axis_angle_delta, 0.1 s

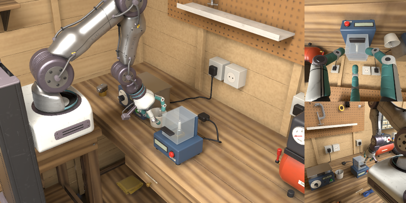R 393 -49 210, 51 -8 -85, 48 85 21, 50, tips 0 -32 123, 27 16 123, -28 16 123. Camera -270 -896 899, 52 69 -51, 79 -61 -1

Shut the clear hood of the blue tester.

done
